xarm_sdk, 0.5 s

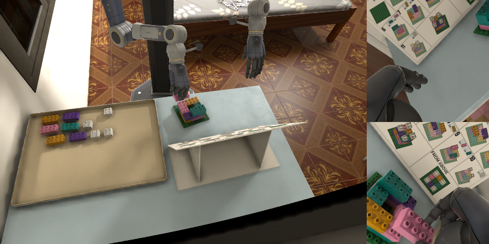R 453 102 111, 7 -20 -98, 93 36 0, 13, tips 15 28 124, 15 68 125, 7 45 63, -10 43 56, -22 42 51. L 303 411 132, 0 0 -100, -100 0 0, 96, tips 15 12 123, 21 -106 124, 4 -106 125, -12 -107 122, -28 -104 102. Base. Camera 1063 81 836, -55 4 -84, 2 100 4
right.set_servo_cartesian([453.3, 102.0, 111.1, -179.8, 12.2, 111.1])
right.set_gripper_position(118)
right.move_thumb(15.1, 27.9, 124.0)
right.move_index(15.1, 67.8, 125.1)
right.move_middle(6.8, 44.6, 62.5)
right.move_ring(-10.1, 43.3, 55.8)
right.move_little(-22.0, 41.5, 50.7)
left.set_servo_cartesian([303.2, 411.2, 132.0, 179.8, 0.1, -89.9])
left.set_gripper_position(850)
left.move_thumb(15.0, 12.2, 123.0)
left.move_index(21.1, -106.0, 124.1)
left.move_middle(3.8, -106.3, 125.3)
left.move_ring(-12.5, -106.9, 121.5)
left.move_little(-28.1, -104.4, 102.2)
base.move(0.0, 0.0, 0.0)

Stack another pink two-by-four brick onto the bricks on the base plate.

right.set_servo_cartesian([451.7, 122.7, 102.3, -180.0, 12.2, 111.7])
right.set_gripper_position(0)
right.move_thumb(19.2, 59.3, 110.9)
right.move_index(20.7, 34.9, 111.3)
right.move_middle(6.8, 44.1, 63.2)
right.move_ring(-10.4, 42.7, 56.1)
right.move_little(-21.6, 41.5, 50.6)
left.set_servo_cartesian([303.2, 410.8, 132.1, 179.8, 0.2, -89.9])
left.move_thumb(15.0, 12.0, 123.1)
left.move_index(21.1, -105.7, 124.2)
left.move_middle(3.8, -106.2, 125.4)
left.move_ring(-12.6, -106.9, 121.5)
base.move(-0.1, -0.1, 0.0)
